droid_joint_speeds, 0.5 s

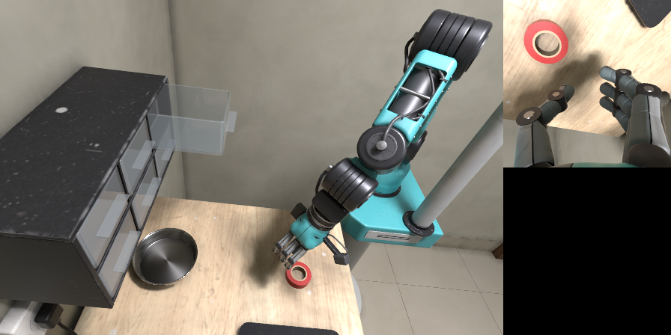R joints -55 27 111 12 28 5, 351 368 113, 29 9 -95, 69 67 27, 27, tips 0 -22 122, 19 20 123, 0 20 123, -19 20 123. Camera 477 708 679, -3 -73 -68, -99 -5 10

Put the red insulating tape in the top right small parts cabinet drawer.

[0.08, 0.29, -0.25, -0.36, 0.39, -0.15, 0.74, 0.000, 0.000, 0.000, 0.000, 0.000, 0.000, 0.000, 0.000, 0.000, 0.000, 0.000, 0.000]
